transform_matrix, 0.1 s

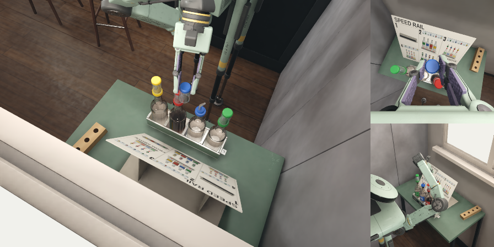R 635 203 387, 53 22 -82, 39 -92 0, 30. Base. Camera 932 362 847, -40 -20 -90, -54 84 5
matrix: 0.753 0.387 0.532 0.635 0.318 -0.922 0.220 0.203 0.576 0.004 -0.817 0.387; gripper: 0.030
base: 0.000 0.000 0.000

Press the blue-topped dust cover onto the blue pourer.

matrix: 0.744 0.418 0.521 0.604 0.343 -0.909 0.239 0.238 0.573 0.001 -0.819 0.379; gripper: 0.000
